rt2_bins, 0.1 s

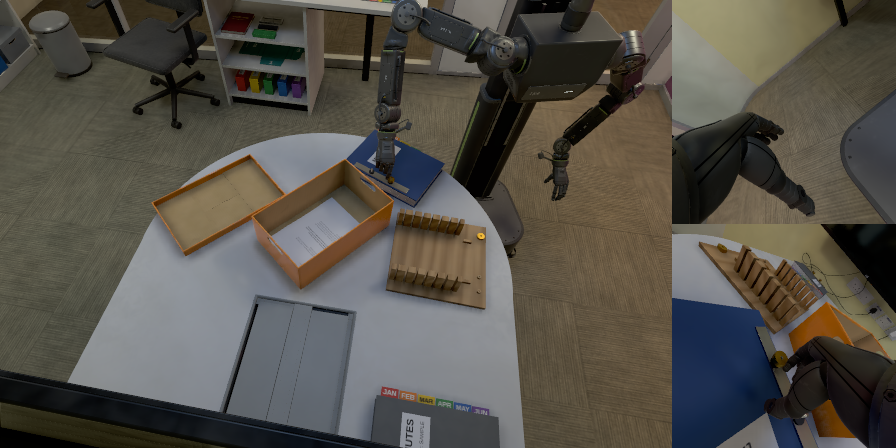R 211 -542 817, 0 0 -100, 99 -11 0, 27, tips 12 13 105, 11 68 105, 6 36 62, -8 34 55, -18 33 50. L 106 244 502, 0 0 -100, -100 0 0, 81, tips 13 10 103, 18 -89 104, 3 -90 105, -11 -90 102, -24 -88 86. Base. Camera 1180 -835 1914, -57 7 -82, 10 100 1

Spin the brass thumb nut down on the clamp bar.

0 128 132 128 128 128 128 181 128 128 128 128 127 128 128 128 128 128 128 128 128 128 128 128 128 128 128 128 128 0 128 128 128 128 128 128 128 128 128 128 128 128 128 128 128 128 128 128
